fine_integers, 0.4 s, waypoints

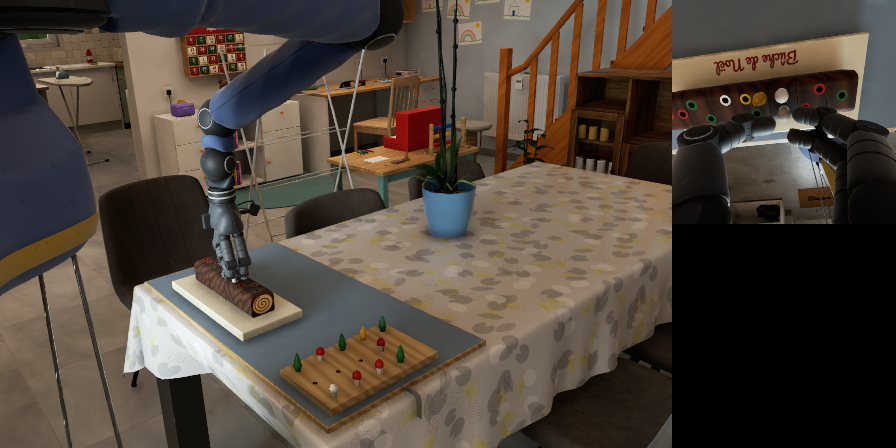R 676 -22 110, 1 1 -100, -65 -76 -1, 16, tips 0 -21 159, 15 19 161, -15 15 159. Camera -398 -737 670, 87 36 -34, 37 -93 -4
67578,-2164,11032,-29412,10819,-64,1566,0,-2127,15871,1517,1874,16051,-1517,1504,15931

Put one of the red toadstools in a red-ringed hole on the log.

65609,-5655,18223,-29542,10730,-48,2269,0,-2367,15873,1517,2206,16052,-1517,2093,16004
